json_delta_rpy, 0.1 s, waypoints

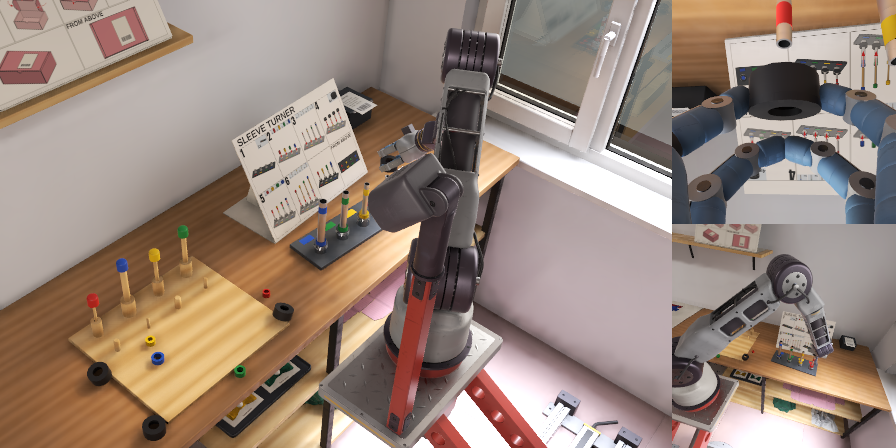R 704 -490 195, 70 -8 -71, 9 100 -2, 39, tips 18 -27 146, 18 28 147, -18 5 140, -18 -5 140. Base. Camera -217 962 1425, 45 -61 -65, -77 -64 6

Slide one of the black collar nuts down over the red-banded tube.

{"arm": {"position": {"x": 0.0, "y": -0.8, "z": -6.3}, "rotation": {"roll": 0.0, "pitch": -0.2, "yaw": 0.0}, "grip": 0.19, "thumb": {"thumb_x": 0.0, "thumb_y": 32.3, "thumb_z": -13.8}, "index": {"index_x": 0.0, "index_y": -46.1, "index_z": -23.0}, "middle": {"middle_x": 0.0, "middle_y": -20.3, "middle_z": -12.9}, "ring": {"ring_x": 0.0, "ring_y": 20.3, "ring_z": -12.8}}, "base": {"forward": 0.1, "left": -0.7, "turn_left": 0.0}}
